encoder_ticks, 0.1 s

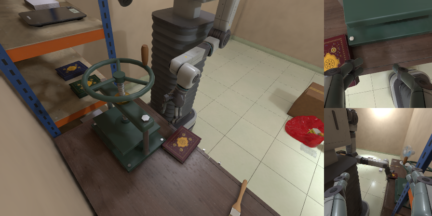R joints 14 35 -5 123 118 -89 30, 376 -109 495, -27 93 -23, 94 30 13, 126, tips 0 -75 146, 12 74 147, -12 74 147. L joints -11 -1 5 101 6 -68 71, 432 336 66, 38 -6 -92, -22 -97 -3, 66, tips 0 42 146, 12 -41 147, -12 -41 146. Torso joints 431. Camera 838 662 659, -52 -47 -72, -72 69 7
2205,2446,1996,3451,3392,1033,2393,126,0,-75,146,12,74,147,-12,74,147,1923,2035,2103,3198,2113,1279,2851,66,0,42,146,12,-41,147,-12,-41,146,431

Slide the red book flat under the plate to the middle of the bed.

2205,2446,1996,3450,3392,1033,2393,126,0,-75,146,12,74,147,-12,74,147,1923,2036,2103,3197,2113,1279,2850,57,0,37,146,12,-36,147,-12,-36,146,431
